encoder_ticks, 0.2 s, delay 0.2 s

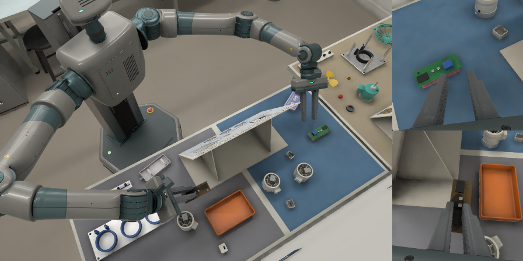R joints -53 128 50 100 -43 47 -37, 649 -230 131, 22 59 -78, 89 -45 -9, 15. L joints 79 44 -65 67 -87 66 -27, 843 324 66, 48 -46 -75, -69 -72 0, 32. Torso joints 525. Base. Camera 848 -401 1029, -32 37 -87, 80 60 -4
1445,3504,2622,3185,1558,2582,1632,15,2952,2554,1314,2806,1062,2796,1746,32,525,0,0,2048

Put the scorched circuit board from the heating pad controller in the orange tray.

1398,3641,2544,3103,1517,2406,1753,0,2976,2524,1262,2848,904,2735,2031,32,525,0,0,2048
